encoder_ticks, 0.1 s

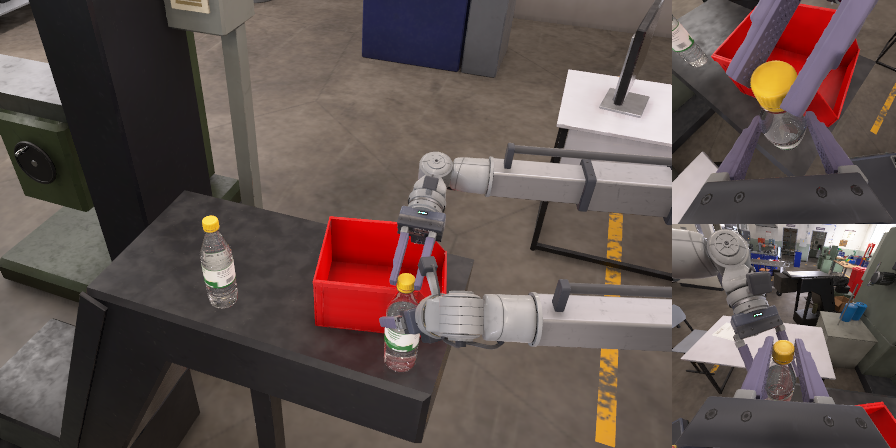R joints 33 135 146 71 -82 93, 773 -371 217, 62 71 -32, 75 -66 0, 31. L joints -27 201 219 42 -74 108, 771 -371 124, -4 -70 -72, -100 6 0, 64. Torso joints 924. Camera 1179 262 936, -31 -72 -63, -92 40 0
2420,135,146,2854,1117,3106,31,1739,201,219,2522,1209,3273,64,924

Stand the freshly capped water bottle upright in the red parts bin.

2410,117,129,2841,1228,3146,26,1729,190,207,2492,1282,3364,54,924
